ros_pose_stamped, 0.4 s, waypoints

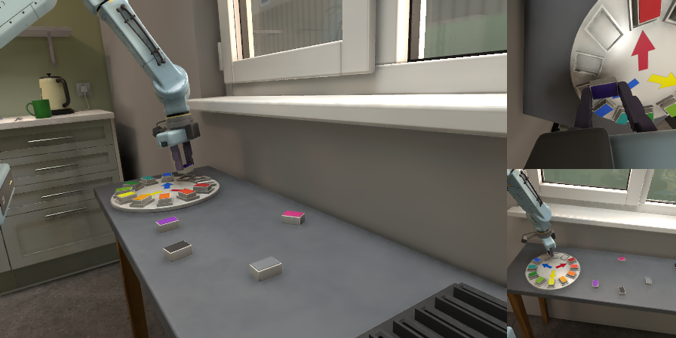R 585 -82 61, 8 -10 -99, -81 -59 0, 35. Camera 299 -921 245, 48 84 -24, 86 -51 -7
pose: {position: {x: 0.5847, y: -0.0825, z: 0.0613}, orientation: {x: 0.890, y: -0.451, z: 0.055, w: 0.025}}
gripper: {position: 0.0351}

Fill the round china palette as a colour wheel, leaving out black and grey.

pose: {position: {x: 0.5927, y: -0.0492, z: 0.0562}, orientation: {x: 0.911, y: -0.408, z: 0.056, w: 0.023}}
gripper: {position: 0.0314}
